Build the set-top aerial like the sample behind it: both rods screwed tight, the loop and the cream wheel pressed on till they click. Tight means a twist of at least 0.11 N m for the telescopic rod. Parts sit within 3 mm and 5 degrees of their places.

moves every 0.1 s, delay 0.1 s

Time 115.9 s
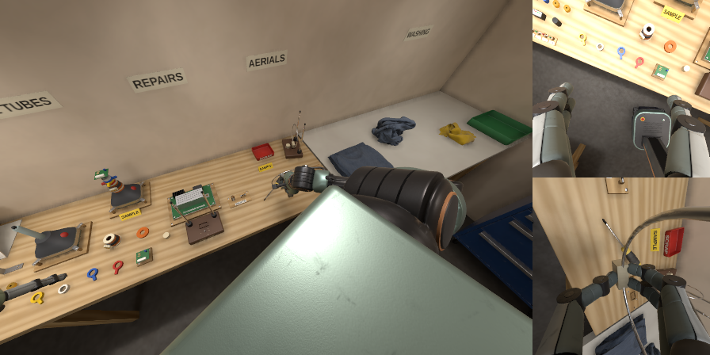C553 R517666362484585550475448582010t500488643i512515645m488515645e597602301 L348635257477595520573503569126t500575645i512426647m488426647e405617189 E456553

R491495487501501501500
R495497492
R497498495
R500499498500500501500
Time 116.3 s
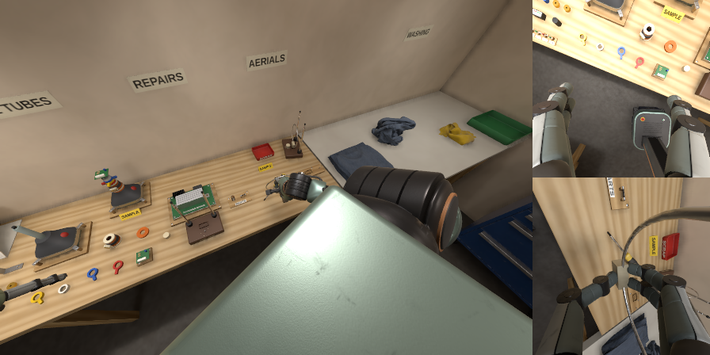C553 R513664357484585551476447581010t500488643i512515645m488515645e595607294 L348636257477595520573503569126t500575645i512426647m488426647e405617189 E456553

R501499499
hold
hold
Rt500531481i500471485
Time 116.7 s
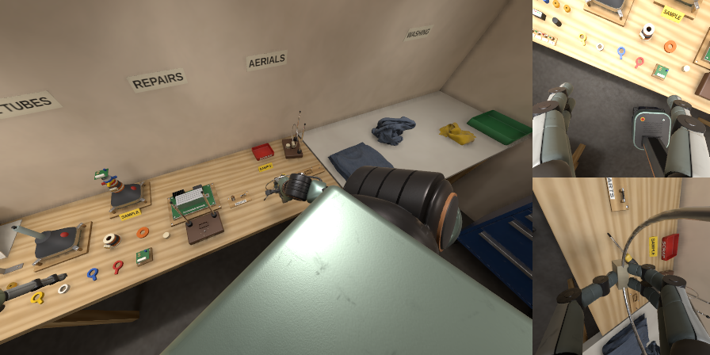C553 R513664357484585551476447581010t500488643i512515645m488515645e595606295 L348636257477595520573503569126t500575645i512426647m488426647e405617189 E456553

hold
R500500499
hold
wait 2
B501502501
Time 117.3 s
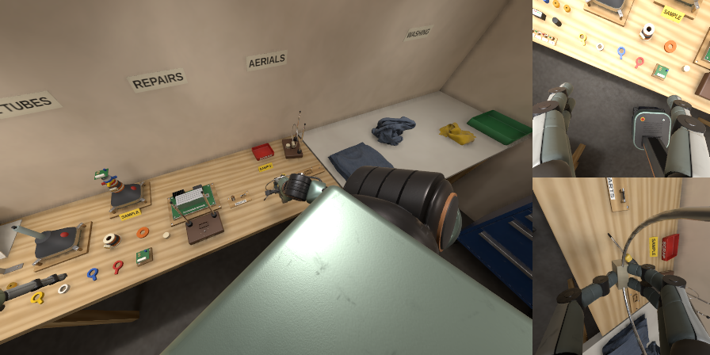C553 R513664357484585551476447581010t500488643i512515645m488515645e595607294 L348636257477595520573503569126t500575645i512426647m488426647e405617189 E456553

B503510505
B507524511
B511538518
B514550523
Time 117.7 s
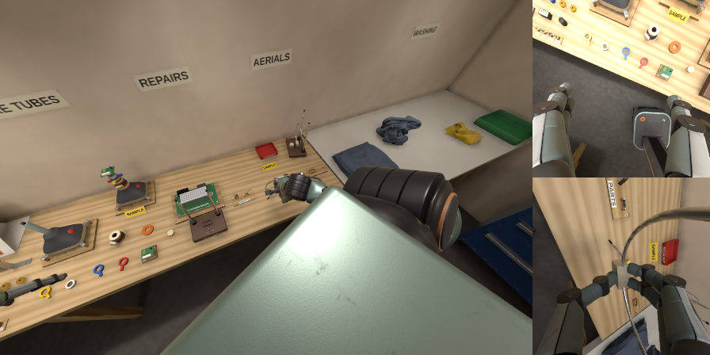C553 R511665356483585550477447581010t500488643i512515645m488515645e591607292 L347634256476595520573504569126t500575645i512426647m488426647e401617188 E456553

B516557527
B517562529
B517562529
R504500500 B516558528
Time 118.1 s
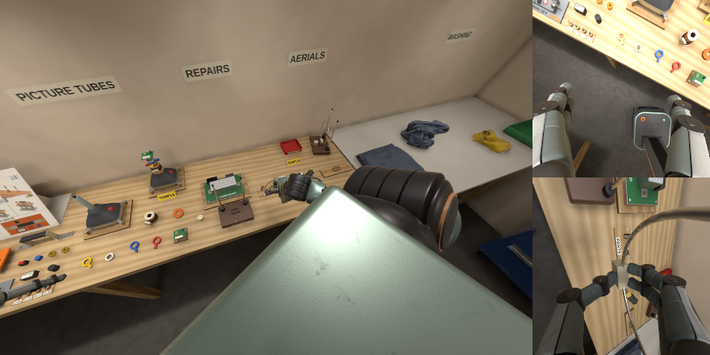C553 R513664357484585551476447581010t500488643i512515645m488515645e596607294 L349636257477595520573503569126t500575645i512426647m488426647e406617189 E456553

B514549524
B511541520
B507527513
Rm500470484 B503512506
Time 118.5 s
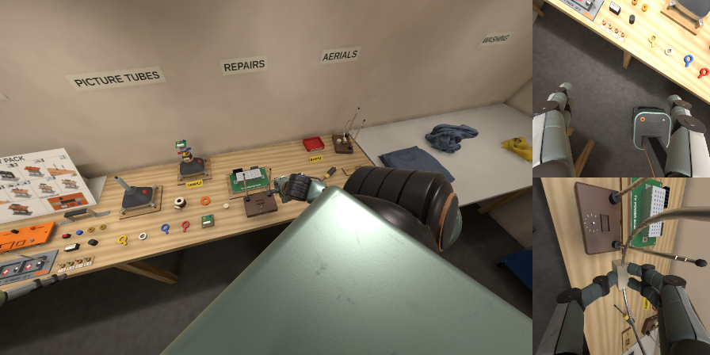C553 R514664357484585551476447581010t500488643i512515645m488515645e597607295 L349636257477595521573502569126t500575645i512426647m488426647e407617190 E456553

hold
hold
hold
hold
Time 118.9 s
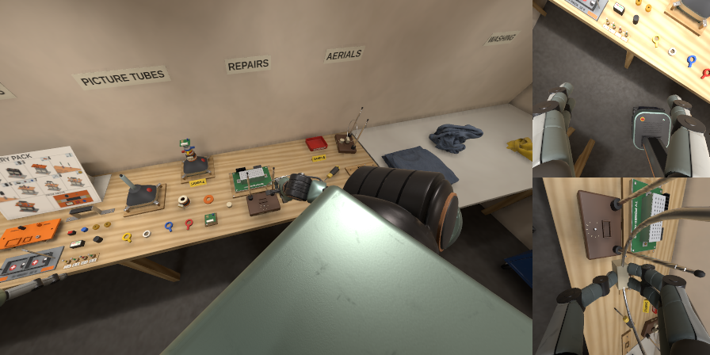C553 R513665357483585551476447581010t500488643i512515645m488515645e594607294 L348635257477595520573503569126t500575645i512426647m488426647e404617189 E456553

hold
hold
hold
hold
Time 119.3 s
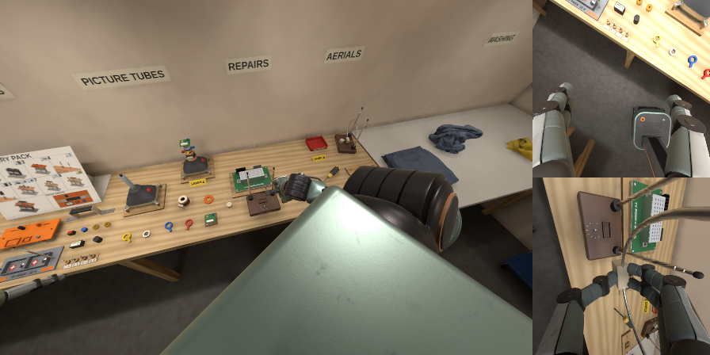C553 R513664357484585551476447581010t500488643i512515645m488515645e596607295 L349636257477595521573503569126t500575645i512426647m488426647e406617190 E456553

hold
Rt500530482
R497497500499500500500
R489493501495501498500
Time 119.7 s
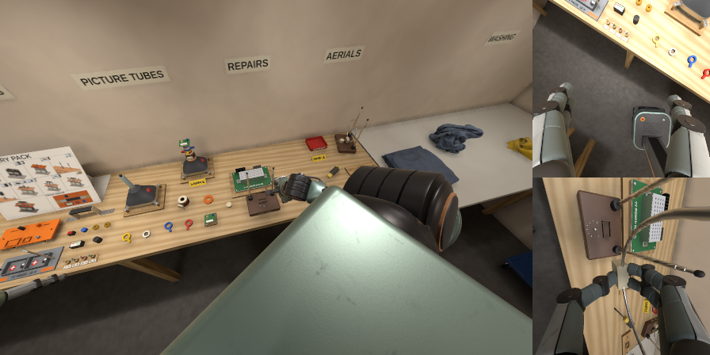C553 R513664357484585550476447581010t500488643i512515645m488515645e594607294 L348635257477595520573503569126t500575645i512426647m488426647e405617189 E456553

R482492502492502497500
R476498501490502496500
R475510498490502496500
R478525494492502497500
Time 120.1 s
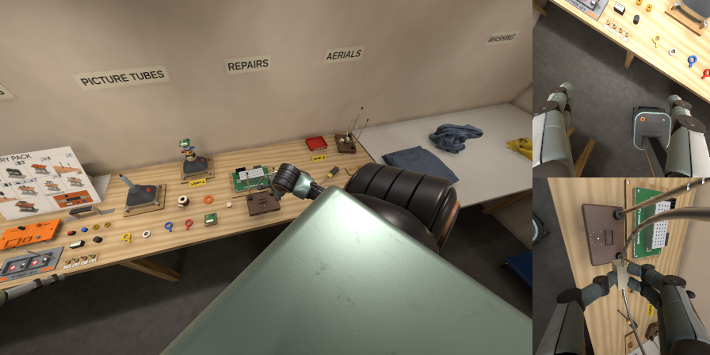C553 R504665357489591539476459588010t500488643i512515645m488515645e577621292 L348636257477595520573503569126t500575645i512426647m488426647e405617189 E456553

R483539494495502499500
R487549498497502499500
R489548506
R490539516
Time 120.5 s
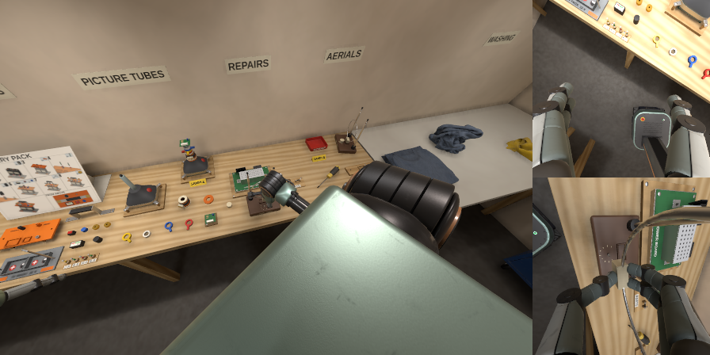C553 R498683357492594534478465591010t500488643i512515645m488515645e561629284 L348636257477595521573503569126t500575645i512426647m488426647e405617190 E456553

R492526522
R494514520500501501500
R497506513
R499500506
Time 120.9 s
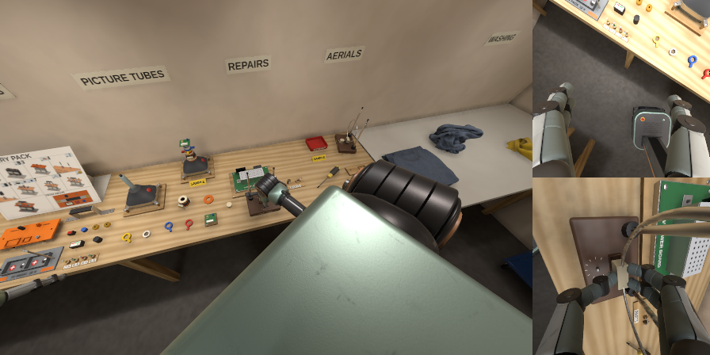C553 R495691365492594534479465591010t500488643i512515645m488515645e556630288 L348636257477595520573503569126t500575645i512426647m488426647e405617189 E456553

R501499501
hold
hold
hold
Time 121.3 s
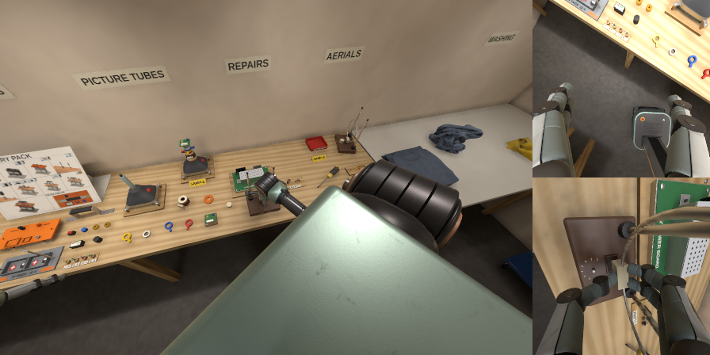C553 R495691366492594534479465591010t500488643i512515645m488515645e555630289 L348636257477595520573503569126t500575645i512426647m488426647e405617189 E456553

R501503498500499500500
R502507497500498500500
R502509496
R501508498
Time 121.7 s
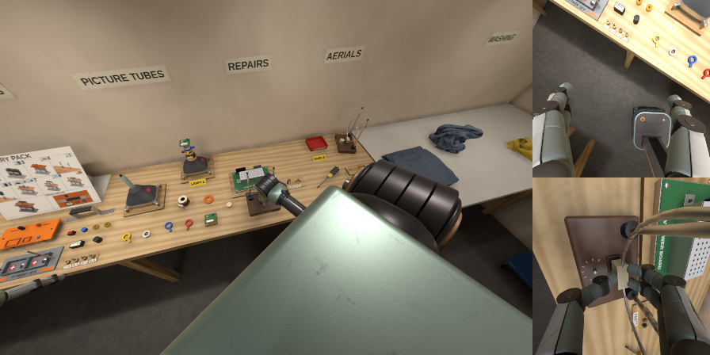C553 R495694365491594534477465591010t500488643i512515645m488515645e556630288 L348636257477595520573503569126t500575645i512426647m488426647e405617189 E456553

R501508499
R501506500
R501504499
hold
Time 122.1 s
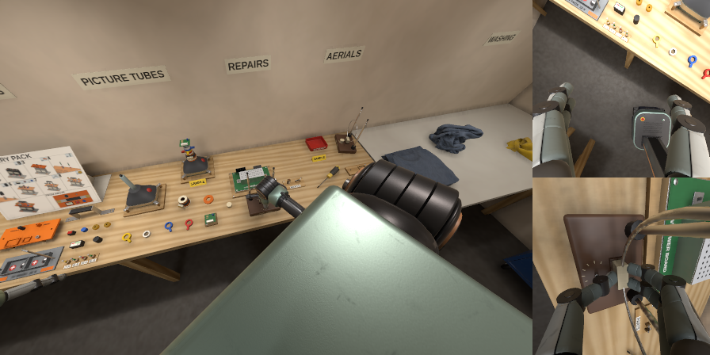C553 R495696365491594534477465591010t500488643i512515645m488515645e555630288 L348636257477595520573503569126t500575645i512426647m488426647e405617189 E456553

hold
Rt500516493i500484493m500484493
Rt500499500i500499500m500499500
Rt500499500i500501500m500501500
Rt500498500i500502500m500502500
Rt500498500
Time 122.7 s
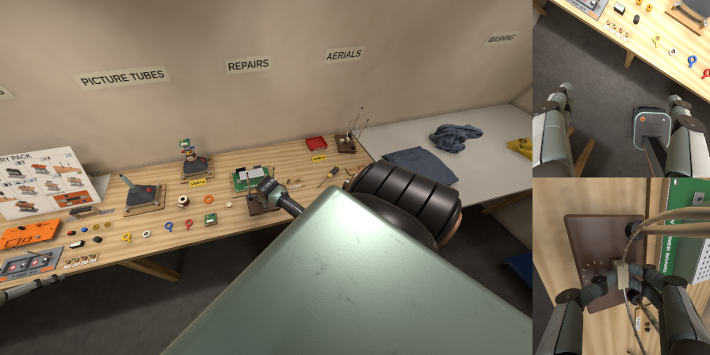C553 R495696365491594534477465591015t500485643i512518646m488517646e555630288 L348636257477595521573503569126t500575645i512426647m488426647e405617189 E456553

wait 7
R501499499
hold
R501496498
R501491497i500500499m500500499
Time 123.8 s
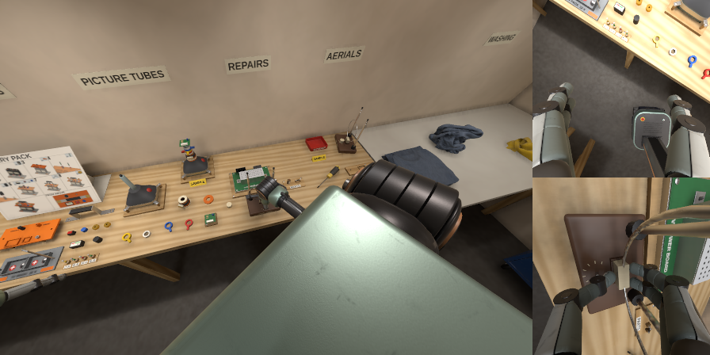C553 R495696364491594534477465591017t500484643i512518646m488518646e555630287 L348636257477595520573503569126t500575645i512426647m488426647e405617189 E456553

R502488495
R503490492499500500500
R503495490498500499500t500499500i500500501m500501500
R503500491496500499500t500497501i500501501m500502501
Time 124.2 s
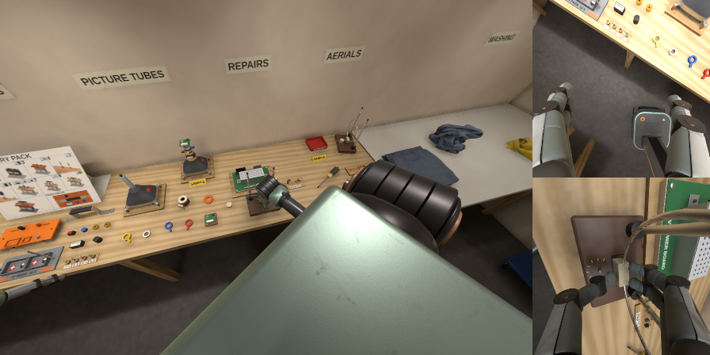C553 R496693362491594533477466591017t500484643i512518645m488518645e557630286 L348636257477595521573503569126t500575645i512426647m488426647e405617189 E456553

R502505493496500499500t500496501i500502501
R502507497t500496502
R502510498i500501501m500500501
R502513498
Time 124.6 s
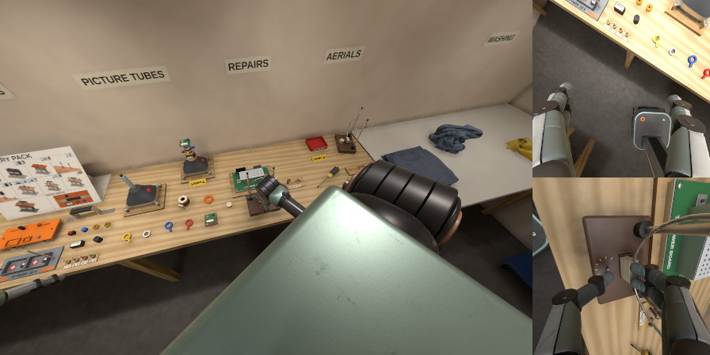C553 R496693361492595531477468592024t500480645i512520646m488521645e556630287 L348636257477595521573503569126t500575645i512426647m488426647e405617190 E456553

R502516498m500499502
R502518498
R503519499
R504519499
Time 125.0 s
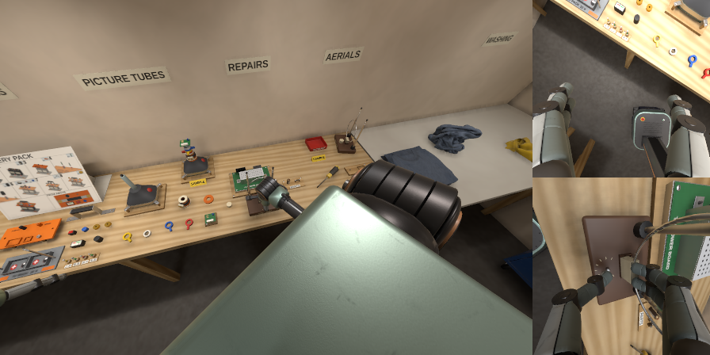C553 R495693362492594534477465591026t500479645i512522646m488523645e555631287 L348636258477595521573503569126t500575645i512426647m488426647e405617191 E456553

Rm500497502
R504519499i500498502
Rm500496503
R504520498
R504523498
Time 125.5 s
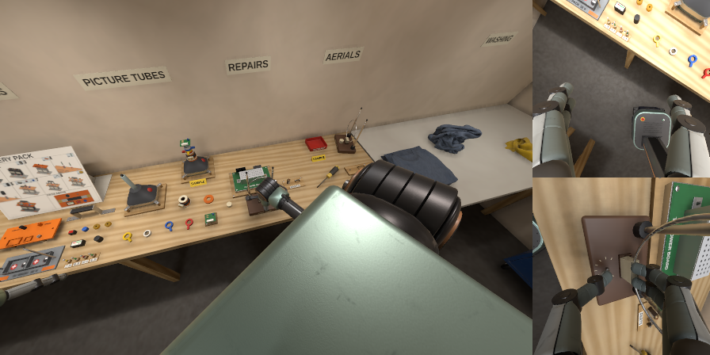C553 R495693362491593535477464591026t500479645i512521646m488522646e556631287 L348636258477595521573503569126t500575645i512426647m488426647e405617192 E456553

R504525498
Rm500496502
Rm500495502
Ri500498502
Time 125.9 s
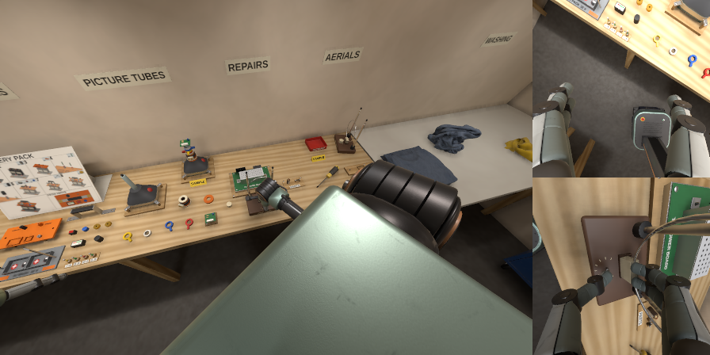C553 R495693363491593536477463590025t500479645i512521646m488522646e555631287 L348636258477595521573502569126t500575645i512426647m488426647e405617192 E456553

hold
R504521499
R504516499m500494502
R504510499
R504504499i500497501
R503499500494500499500
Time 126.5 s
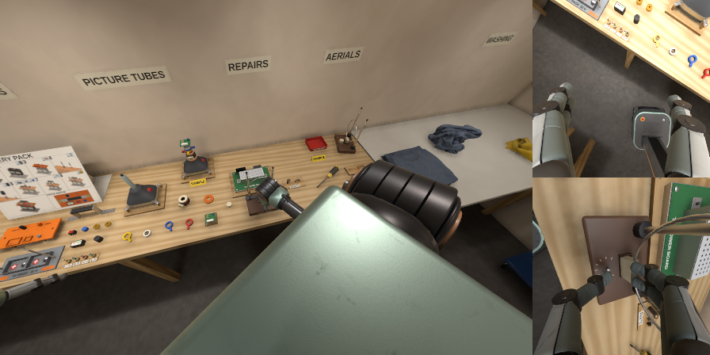C553 R495693361492594533477466591025t500479645i512521648m488521648e556630286 L348636258477595521573503569126t500575645i512426647m488426647e405617191 E456553

R502496502495500499500i500498500m500494500
R501495505495500499500i500499499m500495499
R498495508495501499500i500501498m500496498
R496497510495500499500m500502499
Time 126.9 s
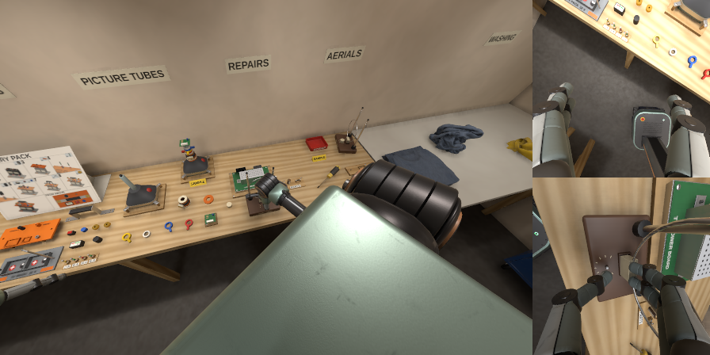C553 R496691361493596527476472593021t500479645i512518648m488516648e555630290 L348635257477595520573503569126t500575645i512426647m488426647e405617189 E456553

R496500511496500499500i500502499m500505499
R497501509t500499500i500502500
hold
R501500500
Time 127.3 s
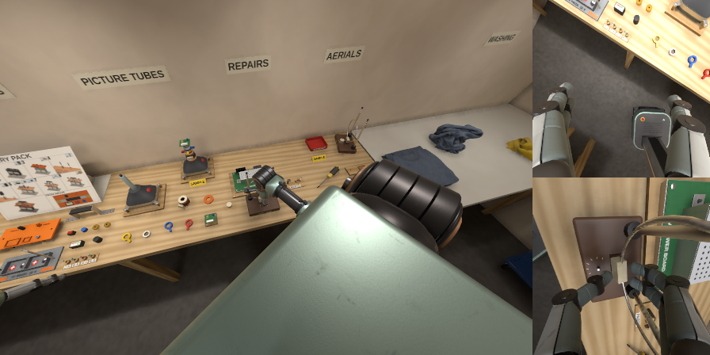C553 R494691365495597523476476594025t500478646i512520646m488520647e552630294 L348636257477595520573503569126t500575645i512426647m488426647e405617189 E456553

hold
hold
hold
hold
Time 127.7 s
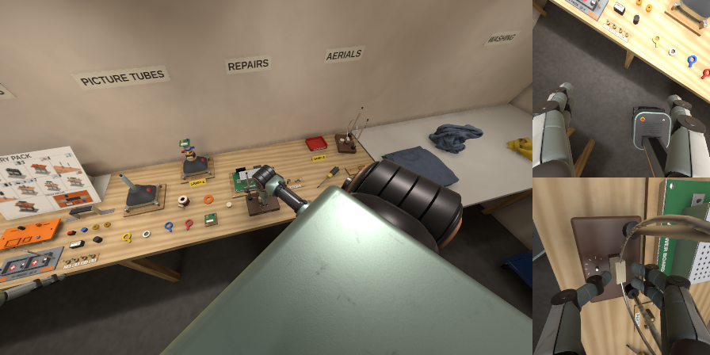C553 R494691366494597523477476594026t500478646i512521646m488521647e552630295 L348635257477595520573503569126t500575645i512426647m488426647e405617189 E456553

hold
hold
R501503500498500500500
R500506501496500500500
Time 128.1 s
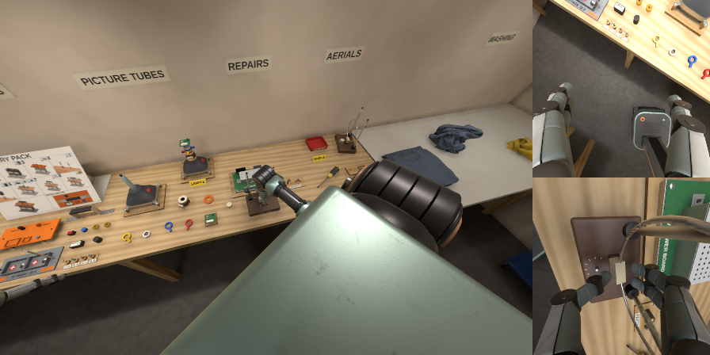C553 R494692366495597522477477594026t500478646i512521646m488521647e552630295 L348636257477595521573503569126t500575645i512426647m488426647e405617189 E456553

R500508501496500500500
R500508500498500499500
hold
R501501499500500500500
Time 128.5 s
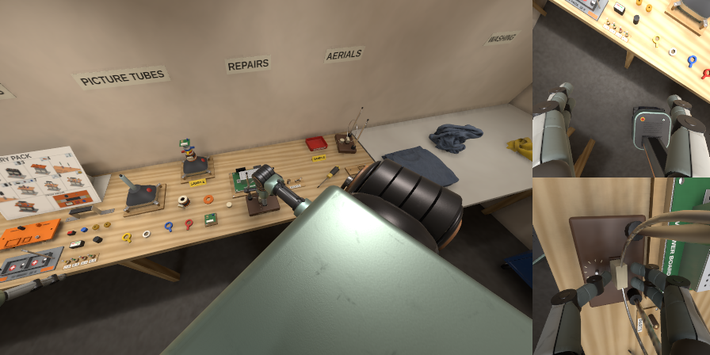C553 R494695366496598518476481595026t500478646i512521646m488521647e550629296 L348636257477595520573503569126t500575645i512426647m488426647e405617189 E456553

hold
hold
Rt500504500i500496500m500496500
Rt500505500m500495500
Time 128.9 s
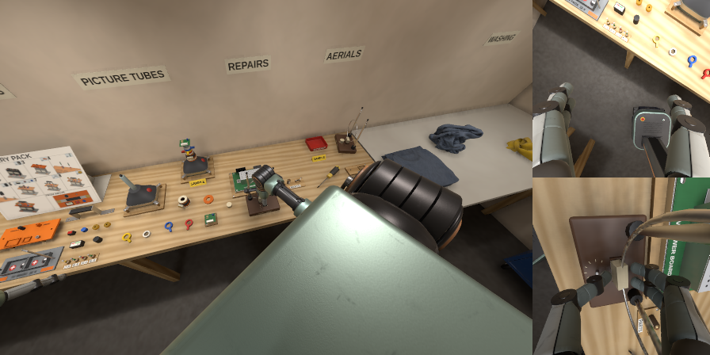C553 R494695366495598519476481595025t500479646i512520646m488520647e550629296 L348636257477595520573503569126t500575645i512426647m488426647e405617189 E456553

Rt500505500i500496500m500495500
Rt500505500i500496500m500495500
Rt500505500i500496500m500495500
Rt500501500i500498500m500499500
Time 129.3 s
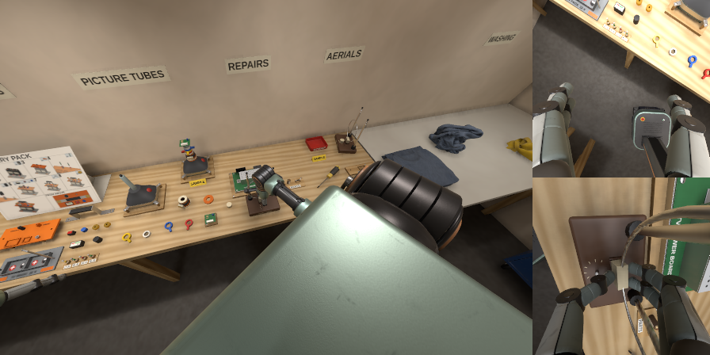C553 R494695366495598519476481595015t500484646i512516647m488516647e550629296 L348636257477595521573503569126t500575645i512426647m488426647e405617189 E456553

Rt500514494i500490496m500489496
Rt500526486i500480491m500480490
R501499499t500528484i500479490m500478489
R501496498504500501500t500525486i500480491m500479490
R501493497508500502500t500524488m500479491
R502494497511500503500
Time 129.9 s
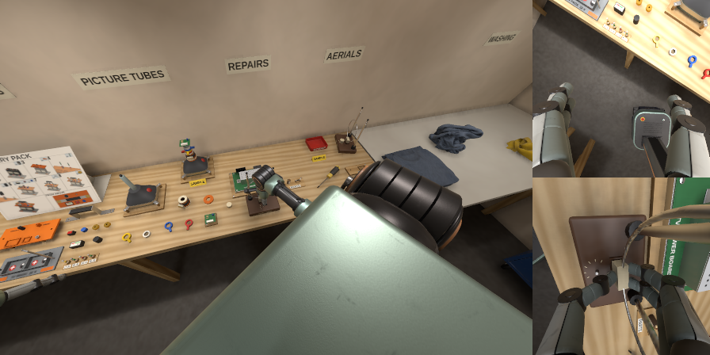C553 R494694365495597522477478595011t500486644i512515646m488514646e552630294 L349636257477595520573503569126t500575645i512426647m488426647e405617189 E456553

R502495497512500503500
R501497498508500502500
hold
hold
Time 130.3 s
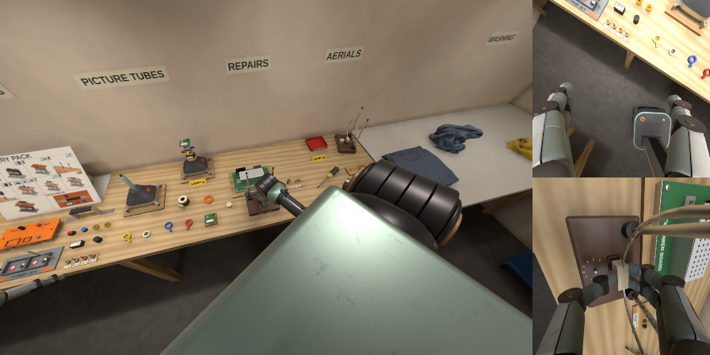C553 R494693365491594534478465591011t500486645i512515646m488514646e554630289 L348636257477595521573503569126t500575645i512426647m488426647e405617190 E456553

hold
R501499500
Rt500523488i500481492m500480491
hold
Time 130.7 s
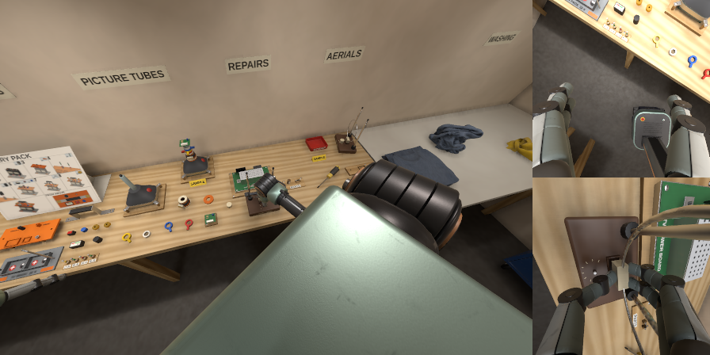C553 R494693365491594534478465591011t500486645i512515646m488514646e555630288 L348636257477595520573503569126t500575645i512426647m488426647e405617189 E456553

hold
R501501499
R501504499
R501505499
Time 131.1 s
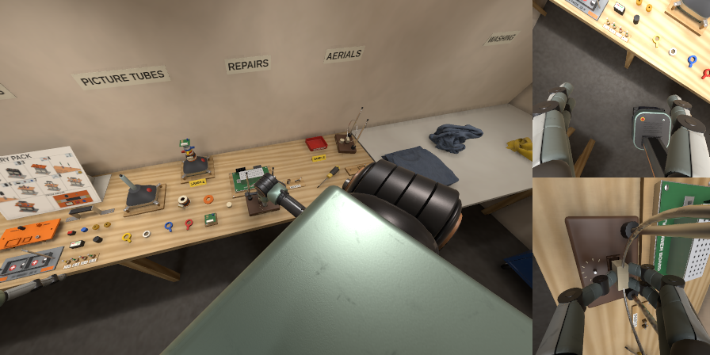C553 R494693365491594534478465591011t500486645i512515646m488514646e555630288 L348636257477595520573503569126t500575645i512426647m488426647e405617189 E456553

R501504499
R501504499
R501504499
R501504500
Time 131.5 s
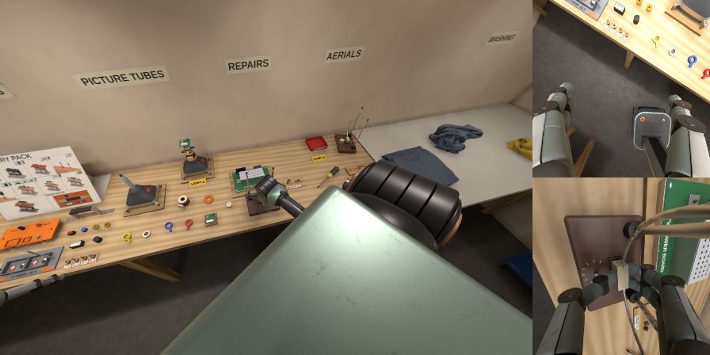C553 R494695365491594534478465591011t500486645i512515646m488514646e554630288 L348636257477595520573503569126t500575645i512426647m488426647e405617189 E456553

R501504499
R501503499
hold
hold
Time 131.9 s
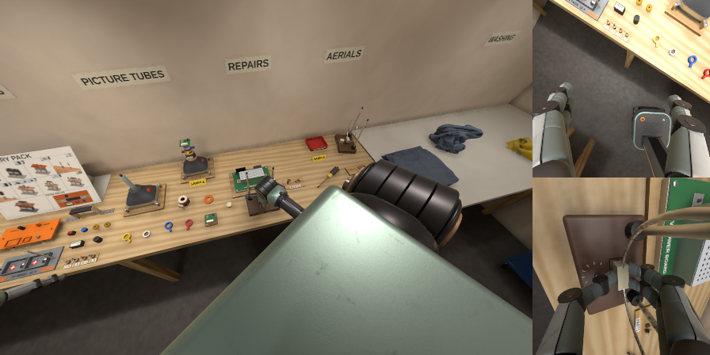C553 R494697365491594534478465591013t500486645i512516646m488515647e554631288 L348636257477595521573503569126t500575645i512426647m488426647e405617189 E456553

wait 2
Rt500512495i500490496m500489496
Rt500500501i500499500m500499500
Rt500499500i500501500m500501500
Rt500497500i500502500m500502500
Rt500496499i500503499m500503499
Rt500496500i500503500m500503500
Ri500503500m500503500
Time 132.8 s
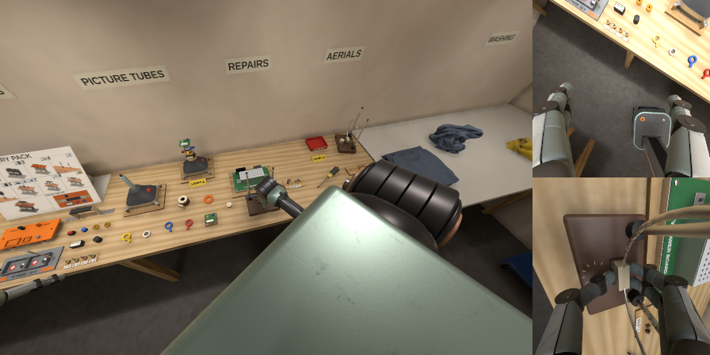C553 R494697365491594534478465591020t500482645i512519646m488518646e554631288 L348636257477595520573503569126t500575645i512426647m488426647e405617189 E456553

Rt500498500i500501500
Rt500498500i500501500
R501498499t500498500m500501500
R501495498
R501491498
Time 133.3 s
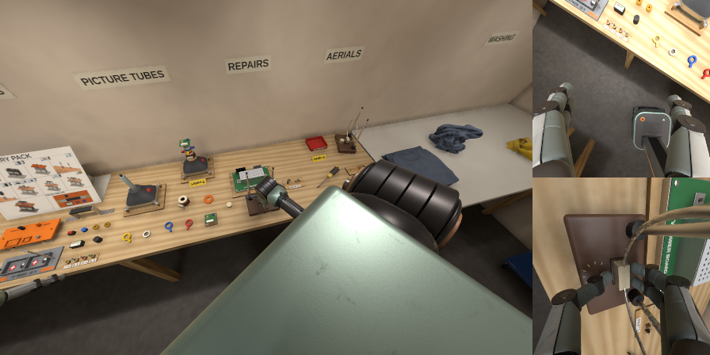C553 R494696365491594534478465591025t500479645i512521646m488521647e554630288 L348636257477595521573503569126t500575645i512426647m488426647e405617189 E456553

R502489496t500499501
R503490493
R504494490498499500500
R503499490496499499500
